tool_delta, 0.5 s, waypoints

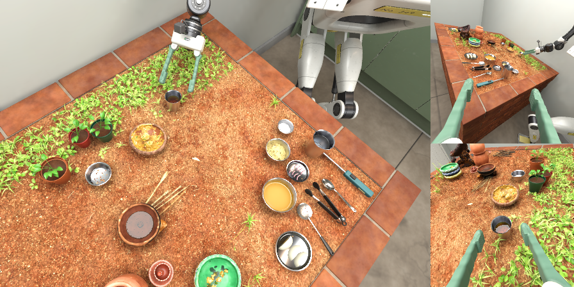R -40 733 568, -22 62 -76, -96 0 28, 82. L 786 566 338, -93 37 -2, -8 -15 99, 124. Camera 811, 11 89 44, 99 -12 0

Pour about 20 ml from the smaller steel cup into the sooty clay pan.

R485500559500500500494 L500500500500500500500
